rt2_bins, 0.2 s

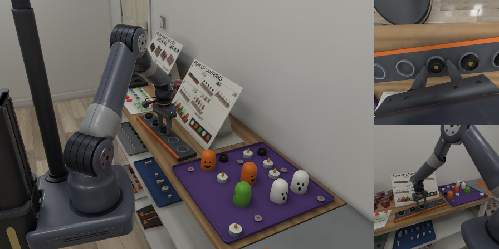R 369 402 38, 0 0 -100, -43 90 0, 48. Base. Camera 108 -792 738, 26 84 -48, 96 -28 2

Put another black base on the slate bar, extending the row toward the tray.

0 128 127 134 128 128 128 145 128 128 128
